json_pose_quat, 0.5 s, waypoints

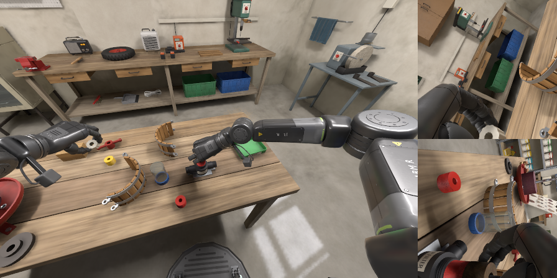R 461 0 117, 50 25 -83, -46 89 0, 34, tips 15 22 124, 24 70 125, 7 71 125, -10 40 64, -21 39 58. L 446 360 236, 46 15 -88, -79 51 -33, 22, tips 15 -27 124, 24 -64 126, 6 -65 125, -10 -43 56, -22 -42 51. Base. Head -4 42. Camera 103 -5 584, 70 -6 -71, -8 -100 1
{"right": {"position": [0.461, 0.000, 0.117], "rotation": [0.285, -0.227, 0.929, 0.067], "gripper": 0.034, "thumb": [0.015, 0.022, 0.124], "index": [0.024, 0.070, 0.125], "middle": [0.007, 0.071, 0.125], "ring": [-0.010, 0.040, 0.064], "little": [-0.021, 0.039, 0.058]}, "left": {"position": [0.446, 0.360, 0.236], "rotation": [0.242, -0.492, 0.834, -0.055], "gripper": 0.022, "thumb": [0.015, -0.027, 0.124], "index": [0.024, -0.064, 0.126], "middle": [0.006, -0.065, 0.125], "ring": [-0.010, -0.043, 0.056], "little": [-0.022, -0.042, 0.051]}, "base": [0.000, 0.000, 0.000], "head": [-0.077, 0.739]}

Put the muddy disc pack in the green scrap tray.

{"right": {"position": [0.468, -0.017, 0.181], "rotation": [0.282, -0.207, 0.935, 0.061], "gripper": 0.019, "thumb": [0.016, 0.040, 0.120], "index": [0.023, 0.063, 0.124], "middle": [0.006, 0.064, 0.123], "ring": [-0.010, 0.040, 0.058], "little": [-0.021, 0.040, 0.053]}, "left": {"gripper": 0.008, "thumb": [0.017, -0.047, 0.118], "index": [0.022, -0.053, 0.122], "middle": [0.006, -0.056, 0.122], "little": [-0.021, -0.041, 0.052]}}
